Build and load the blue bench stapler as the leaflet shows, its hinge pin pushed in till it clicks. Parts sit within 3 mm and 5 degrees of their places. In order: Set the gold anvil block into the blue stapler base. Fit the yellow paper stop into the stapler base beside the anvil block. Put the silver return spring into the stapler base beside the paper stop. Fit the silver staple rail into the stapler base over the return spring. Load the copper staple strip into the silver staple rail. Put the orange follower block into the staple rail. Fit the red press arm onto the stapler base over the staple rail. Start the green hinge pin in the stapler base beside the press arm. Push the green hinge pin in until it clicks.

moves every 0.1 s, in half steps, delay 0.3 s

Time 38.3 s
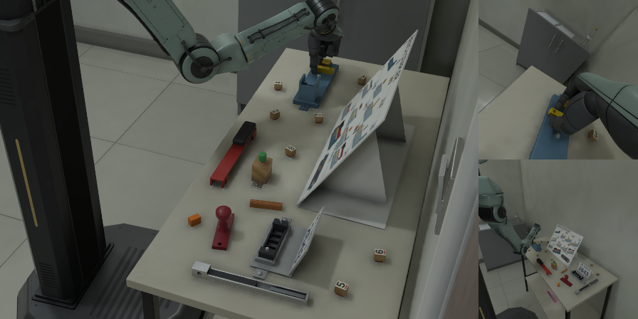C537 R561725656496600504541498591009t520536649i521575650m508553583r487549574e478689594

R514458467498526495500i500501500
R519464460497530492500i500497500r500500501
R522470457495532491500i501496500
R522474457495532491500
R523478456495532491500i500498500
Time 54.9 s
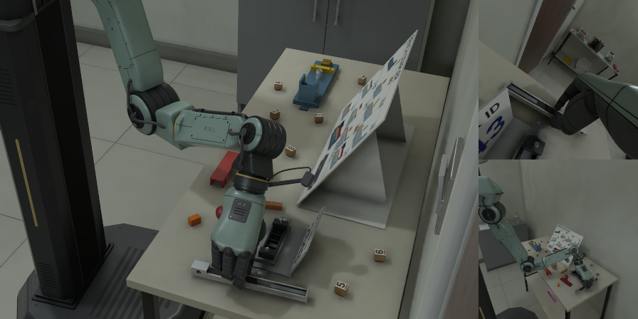C537 R506728454498600496463496407005t519538648i521572650m508553584r487549574e457695546

R517406568502470501500
R525430595502460501500m500501497r500501497
R530460613502458501500
R533480623502458501500
R535494623502460501500
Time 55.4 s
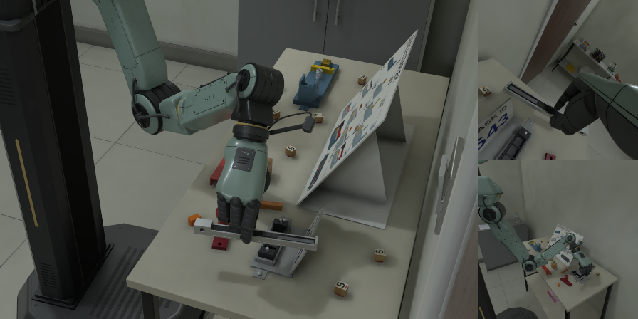C537 R509703463499600496477495403005t519538648i521572650m508553578r487550570e460694546

R535500623502462501500
R535504623503464499500
R535506623503464499500
R536506624503466499500
R536508624503468499500
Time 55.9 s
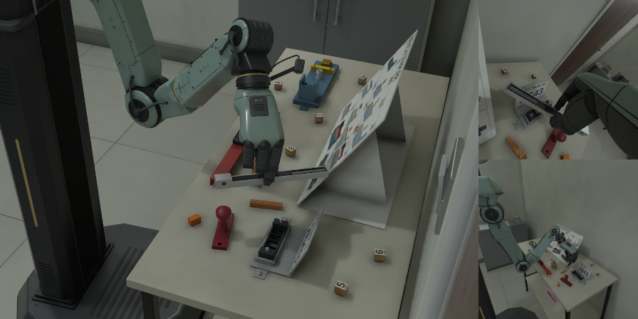C537 R518697496500600495515495401006t519538648i521572650m508554577r487551568e454699561

R536508624502470501500
R535508623502470501500
R536508626503470499500
R536506624504472500500
R536506624504474500500
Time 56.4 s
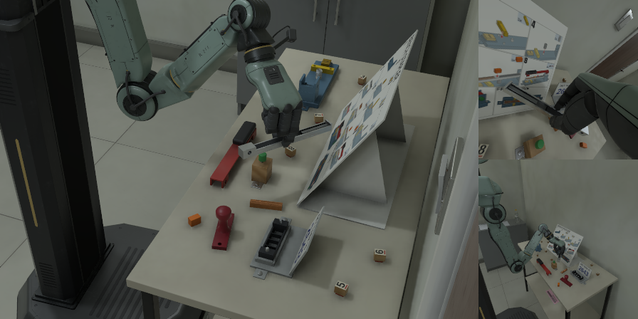C537 R528699530501600495545495411006t519538648i521572650m508554577r487551568e447701572

R536506624503476499500
R536506624502476501500
R536506624502476501500
R535506623503476499500
R536504624503478499500
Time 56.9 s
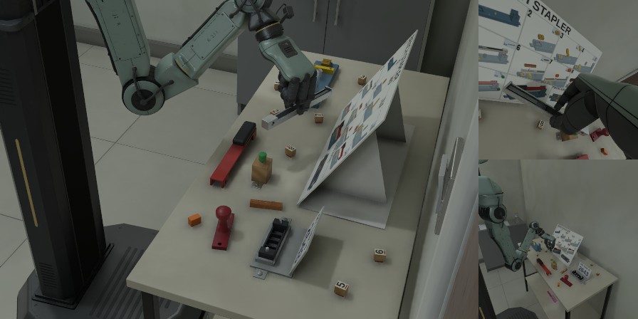C537 R538701564503600496566495425006t519538648i521572650m508554577r487551568e448701578

R536506624502478501500
R536506626504478502500t503520493m500500499r500501499
R536508624504480500500
R536510624503480499500
R533512616503482499500
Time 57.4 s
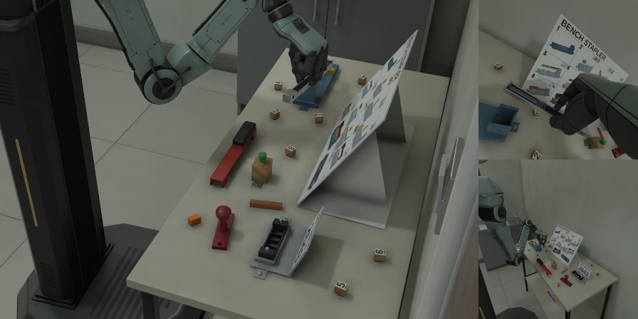C537 R548703598503600496580495441006t519538648i521572650m508554577r487551568e456699587

R531514607503484499500
R525522589503486499500
R519530567503488499500
R510538537
R503540512
